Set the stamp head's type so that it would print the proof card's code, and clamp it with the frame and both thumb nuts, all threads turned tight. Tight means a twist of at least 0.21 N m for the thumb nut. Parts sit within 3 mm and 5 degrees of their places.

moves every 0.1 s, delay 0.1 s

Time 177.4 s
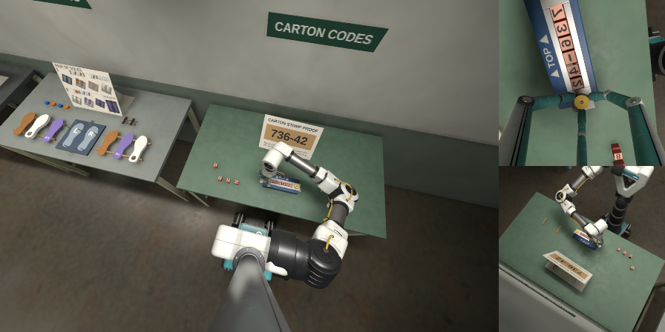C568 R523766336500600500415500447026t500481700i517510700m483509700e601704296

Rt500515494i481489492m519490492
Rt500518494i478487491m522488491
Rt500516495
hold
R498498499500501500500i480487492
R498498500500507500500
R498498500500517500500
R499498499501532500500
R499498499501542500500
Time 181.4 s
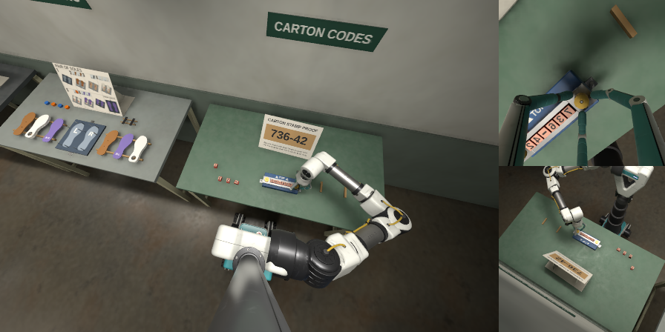C568 R567766325500600500505500400037t500475700i522512699m479513699e632684266

Rt500505500i496498500
R499499500500501500500t500505500i495497500m505497500
R499499500500508500500t500503499i496498498m504498498
R499499499500518500500t500508497i490494496m510494496
R499499499500536500500t500513495i483490493m517490493e501500497
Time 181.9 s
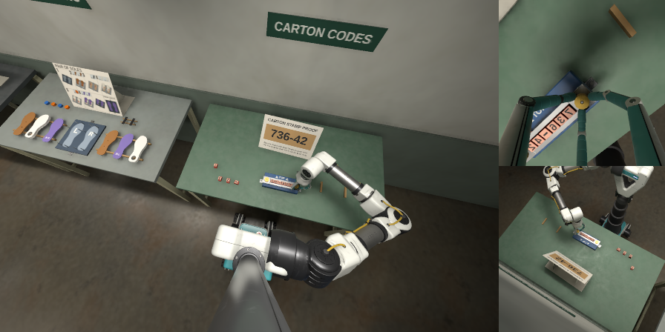C568 R567766325500600500501500400025t500481699i516509699m484510699e632685266

R499499499500553500500t500516494i479489492m520488492
R499499499500565500500t500515495m519487492
R499498499500570500500i479492493m517486493
R499498499500572500500i478492493
R499498499500572500500m517485493
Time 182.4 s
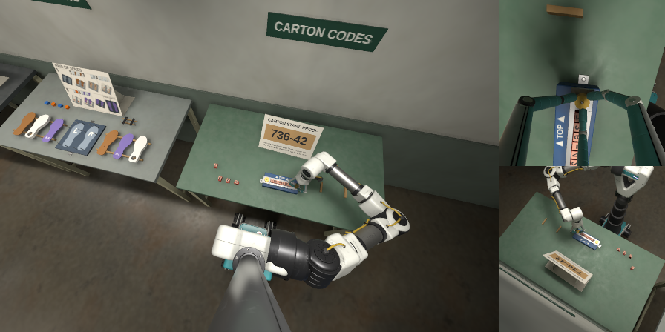C568 R567766325500600500431500427022t500483698i516507699m486510699e632686265

R499498499500573500500
R499498499500573500500
R498498499500573500500i477494492m515483493e499507495
R498499498500569500500
R498499498500550500500i475497492m513480493
